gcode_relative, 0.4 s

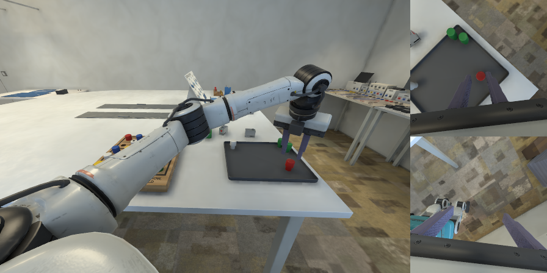R 328 -339 274, 0 0 -100, 0 -100 0, 128. L 660 159 82, 33 3 -94, 8 -100 0, 38. Base. Head 45 28. Camera 135 63 376, 63 62 -46, 70 -71 0

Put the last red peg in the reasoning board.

T2 G91 G1 X5.5 Y-5.0 Z-6.3
